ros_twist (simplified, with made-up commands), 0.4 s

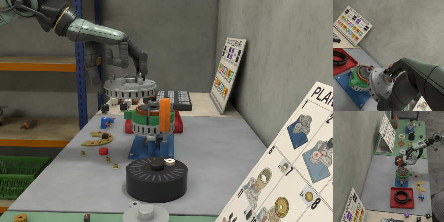R 489 -234 205, 28 -9 -95, 92 -24 30, 77, tips 19 7 149, 30 106 150, 8 100 149, -14 52 67. Base. Camera 238 -950 323, 45 86 -25, 89 -46 2

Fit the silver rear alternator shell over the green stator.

twist: {linear: {x: 0.174, y: 0.109, z: 0.008}, angular: {x: -0.02, y: -0.01, z: -0.03}}
gripper: {position: 0.062}
thumb: {thumb_x: 0.000, thumb_y: 0.000, thumb_z: 0.000}
index: {index_x: 0.000, index_y: 0.000, index_z: 0.000}
middle: {middle_x: 0.000, middle_y: 0.000, middle_z: 0.000}
ring: {ring_x: 0.000, ring_y: 0.000, ring_z: 0.000}
cmd_vel: {linear: {x: 0.000, y: 0.000}, angular: {z: 0.000}}
